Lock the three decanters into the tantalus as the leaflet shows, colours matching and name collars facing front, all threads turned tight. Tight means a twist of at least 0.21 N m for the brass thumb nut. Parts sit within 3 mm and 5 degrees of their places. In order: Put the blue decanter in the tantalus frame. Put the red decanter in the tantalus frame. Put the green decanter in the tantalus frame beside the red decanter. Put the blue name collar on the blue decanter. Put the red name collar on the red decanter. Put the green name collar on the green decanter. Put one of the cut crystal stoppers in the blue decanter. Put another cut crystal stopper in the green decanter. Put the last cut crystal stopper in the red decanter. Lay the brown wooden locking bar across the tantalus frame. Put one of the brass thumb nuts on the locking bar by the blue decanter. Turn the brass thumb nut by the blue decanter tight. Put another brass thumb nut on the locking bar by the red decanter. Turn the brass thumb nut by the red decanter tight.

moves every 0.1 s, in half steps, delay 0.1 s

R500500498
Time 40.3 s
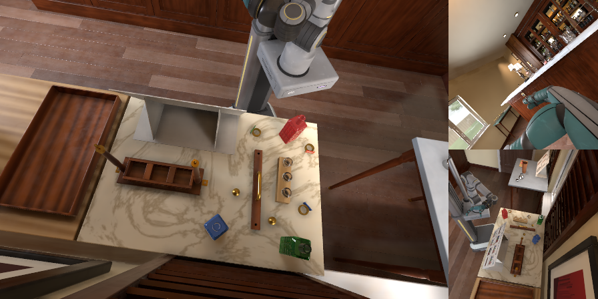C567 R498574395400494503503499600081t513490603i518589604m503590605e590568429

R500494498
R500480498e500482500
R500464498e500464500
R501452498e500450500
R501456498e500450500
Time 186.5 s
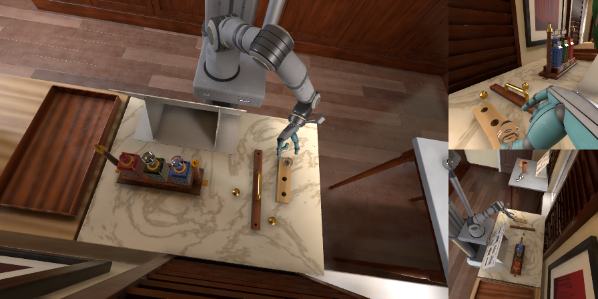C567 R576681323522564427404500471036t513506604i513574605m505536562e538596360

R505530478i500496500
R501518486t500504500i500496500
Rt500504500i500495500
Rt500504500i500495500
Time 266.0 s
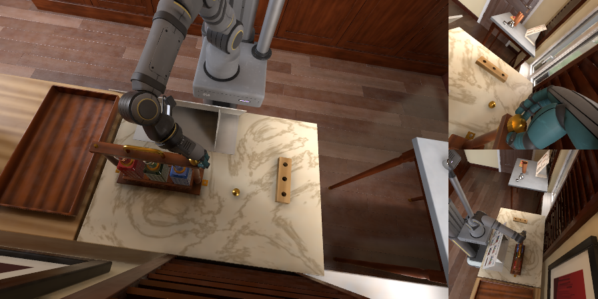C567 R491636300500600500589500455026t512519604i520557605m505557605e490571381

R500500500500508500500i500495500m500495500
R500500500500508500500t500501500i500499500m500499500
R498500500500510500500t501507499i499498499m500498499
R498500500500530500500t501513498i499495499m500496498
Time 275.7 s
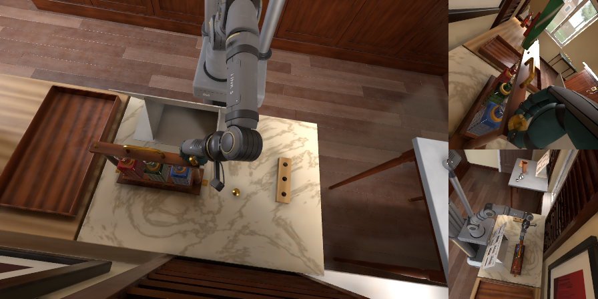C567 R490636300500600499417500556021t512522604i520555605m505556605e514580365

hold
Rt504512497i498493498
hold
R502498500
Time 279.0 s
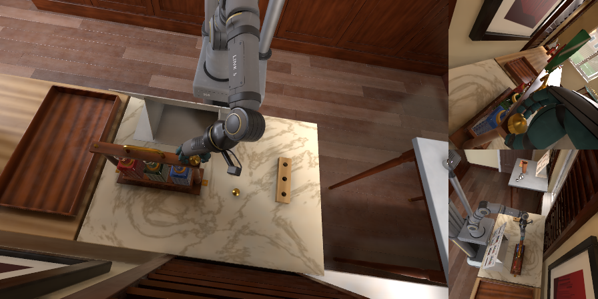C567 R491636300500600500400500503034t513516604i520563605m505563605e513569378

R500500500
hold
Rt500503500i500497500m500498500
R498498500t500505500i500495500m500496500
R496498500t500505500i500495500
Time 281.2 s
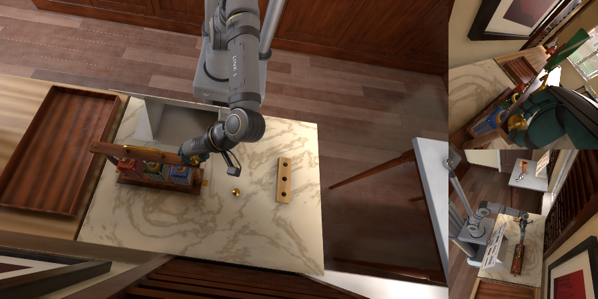C567 R491636300500600500401500511020t512523604i520555606m505556605e513570376

R498500500500526500500
R498500502500526500500
R498498502500526500500t505524491
R498498502500526498500
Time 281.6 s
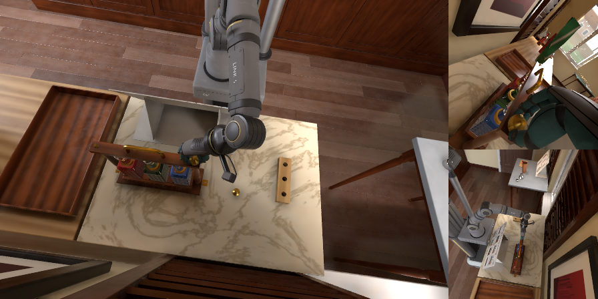C567 R491636300499600500403500523019t511523604i520555606m505556605e514573373

R498500502500526498500
R498500502500526500500
R500500500500526500500t504525490i498485495m499489495
R500500500500526500500t505528488i497484494m499487494
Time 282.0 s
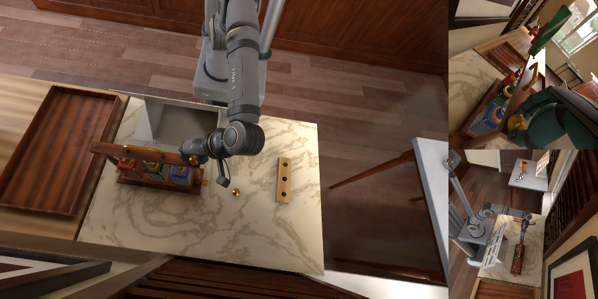C567 R491636300500600500407500536020t513523604i520555606m505556605e514575370

R498498500500526500500t505531486i497482493m499486494
R498498502500526500500t505532485m500485493
R498498502500524500500
R498500502500518500500t506532485i496482493
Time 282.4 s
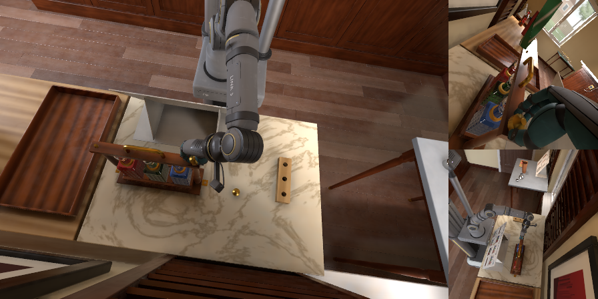C567 R491636300500600500413500549019t512524604i522554605m505556605e514578367

hold
hold
hold
hold
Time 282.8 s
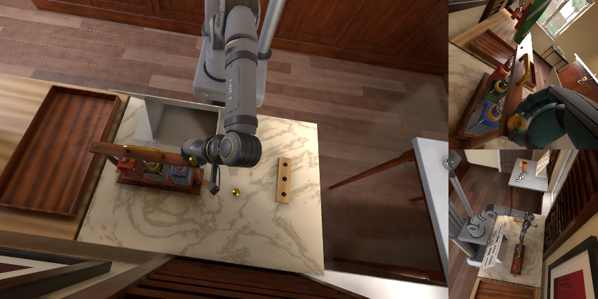C567 R491636300500600500416500554019t512524604i522554605m505556605e514578366

R498498500500510498500
R500498500500516498500
R498498500500524500500t508532484
R500498502500526500500
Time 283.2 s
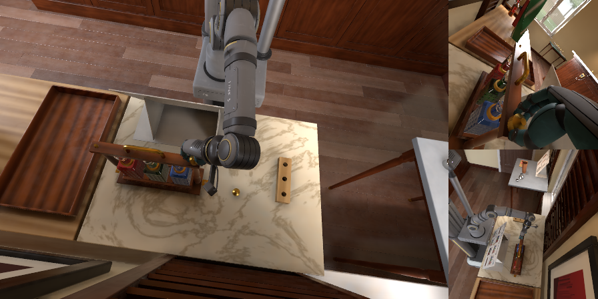C567 R491636300500600500419500559019t512524604i522554605m505556605e513580365

R500500502500526500500
R498498502500526500500
R498498502500526500500
R498498500500526500500
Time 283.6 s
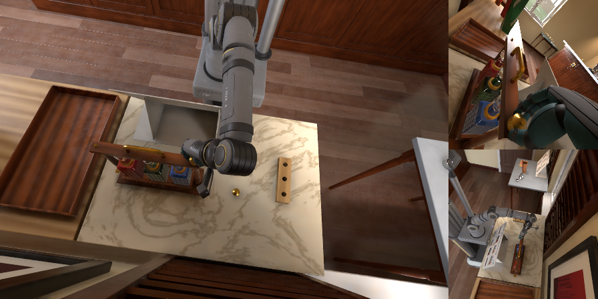C567 R491636300500600500428500570019t512524604i522554605m505556605e513583362

hold
hold
R500498502
Rt510532485i495481493m499484493
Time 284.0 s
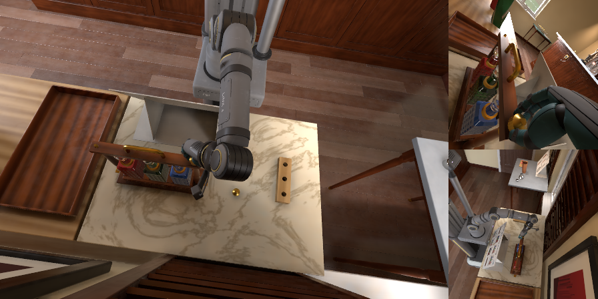C567 R491636300500600500433500575019t511524604i522554605m505556605e513585361

hold
hold
R500498502500510498500
R500498502500516498500
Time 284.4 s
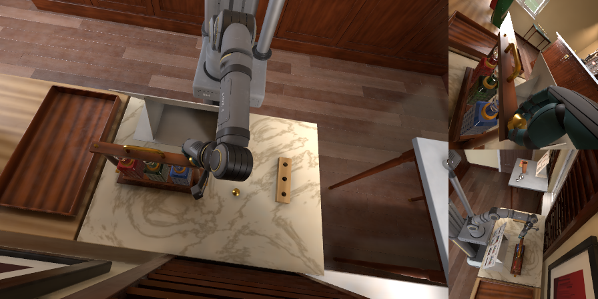C567 R491636300500600500434500575019t513524604i520555606m505556605e513585360

R500500502500516500500
hold
R500500502500506500500
hold
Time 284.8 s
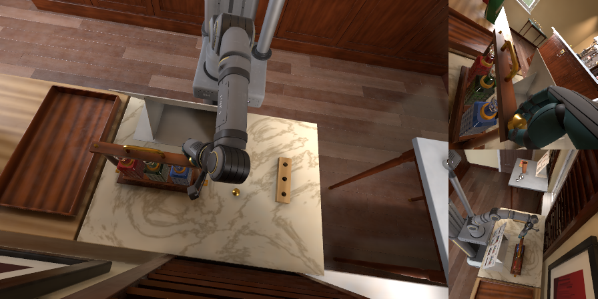C567 R490636300499600500439500579019t513523604i520555606m505556605e512586359

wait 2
Rt505518495i499490497m500492497
Rt501500500i500499500m500499500
Rt500499500i500501500m500501500
Rt500499500i499502500m500502500
Rt501499500i499502500m500502500
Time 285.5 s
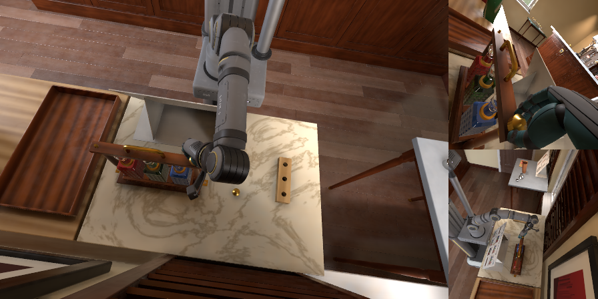C567 R490636300500600500439500580023t512521604i520557606m505557605e512587359

Rt501498500i499502500m500503500
Rt501492499i500509499m500508500
Rt500493500i500509499m500507500
Rt500495500i500505499m500503500
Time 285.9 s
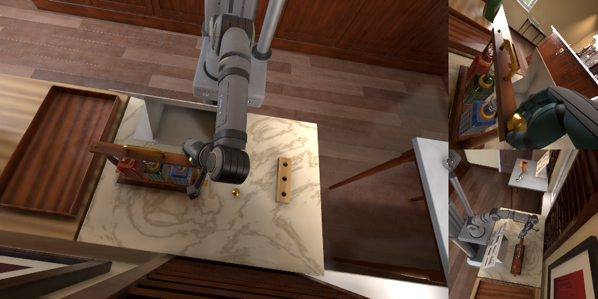C567 R491636300500600500440500580036t513515604i520564606m505564605e512587359

hold
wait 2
R498494500500482500500t500495500i500505500m500506500
R498488500500462500500
R500484500500442500500
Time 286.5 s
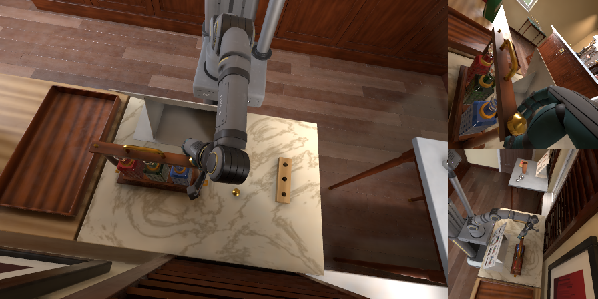C567 R491636300500600500437500577043t513511604i519568605m505567605e513585360

R500482502500432500500
R500482502500426500500m500501500
R498480500500424500500t500499500
R498480500500424500500
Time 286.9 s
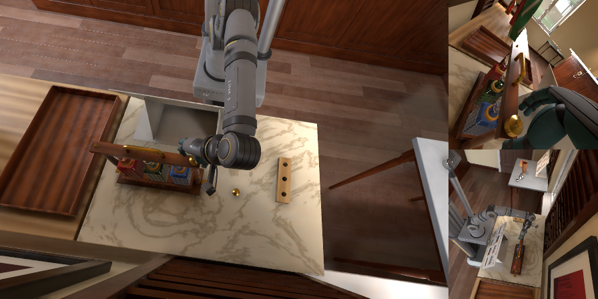C567 R491633300500600500414500550049t512509604i520570605m505570605e514576369

R498480500500428500500
R500486500500448500500
R500492500500470500500
hold
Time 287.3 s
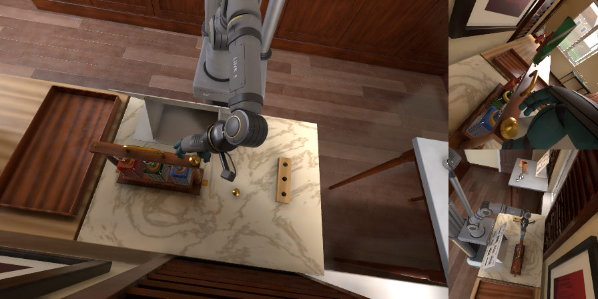C567 R491630300500600500401500517049t512508604i519570605m505570605e514571376

R500500500500496500500
hold
hold
R498478500500498500500t500498500i500503500m500503500
